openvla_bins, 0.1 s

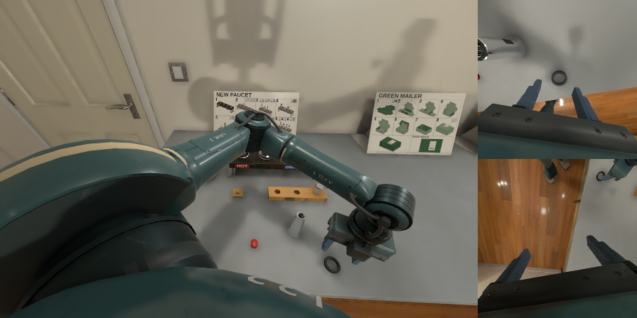R 494 137 54, 0 76 65, -31 -62 72, 110. L 260 239 423, 1 75 66, 90 29 -34, 60. Base. Head 47 40. Camera 533, 0 -77 -64

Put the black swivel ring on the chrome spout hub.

128 128 128 128 128 128 255 128 133 131 128 132 131 140 128 128 128 128 128
